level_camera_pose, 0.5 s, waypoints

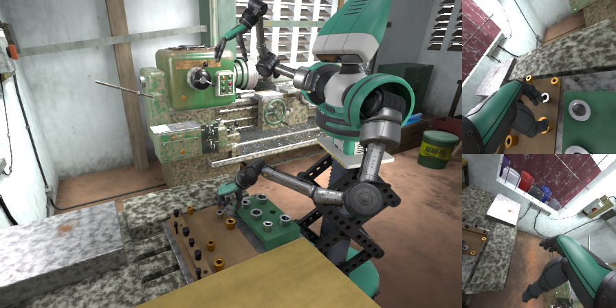R 4 97 1168, 0 100 0, -99 0 -11, 96, tips 15 -12 123, 21 106 124, 4 106 125, -13 107 122, -28 104 102. L -7 601 832, 0 100 -1, 89 -1 -45, 37, tips 15 -21 124, 24 -73 125, 7 -73 125, -10 -41 64, -22 -39 60. Base. Camera 683, 0 42 91, 100 1 0
R501524542500600500401500489096t500500500i500500500m500500500r500500500l500500500 L498650458500600499589499455037t500500500i500500500m500500500r500500500l500500500 B500500500

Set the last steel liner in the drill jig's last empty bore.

R501524542500600500401500490096 L488657465499600500588500452037r500501502
